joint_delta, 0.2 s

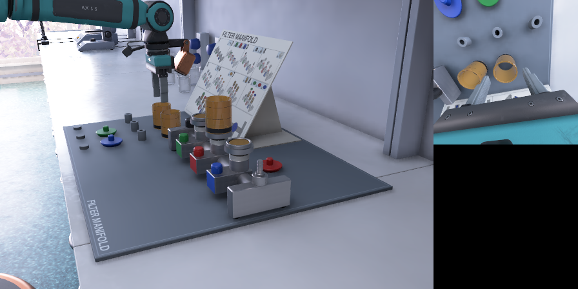R joints -13 5 93 -1 81 12, 695 149 105, 0 -1 -100, -2 100 -1, 70. Base. Camera 410 -1029 391, 34 87 -35, 93 -37 -2

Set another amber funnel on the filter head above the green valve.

R500500501505498499500 B500500500
